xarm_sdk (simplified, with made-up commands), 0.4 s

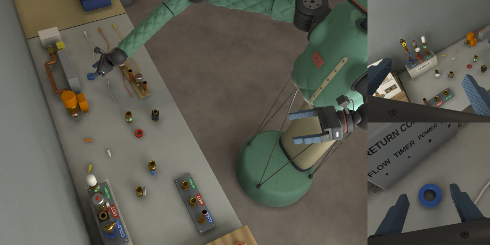R 982 -687 52, 62 -37 -69, -51 -86 0, 64. L 567 257 661, 82 -42 -38, -55 -75 -38, 110. Base. Camera 1135 554 1523, -27 -44 -86, -90 43 6
right.set_servo_cartesian([981.7, -686.6, 51.6, -179.7, -46.1, -31.0])
right.set_gripper_position(495)
left.set_servo_cartesian([567.2, 257.2, 660.9, -135.3, -57.6, -76.3])
left.set_gripper_position(850)
base.move(0.0, 0.0, 0.0)

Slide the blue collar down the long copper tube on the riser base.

right.set_servo_cartesian([995.3, -692.0, 23.3, -179.7, -46.0, -31.2])
left.set_servo_cartesian([568.1, 257.4, 660.5, -135.3, -57.7, -76.3])
base.move(-0.1, 0.1, 0.0)
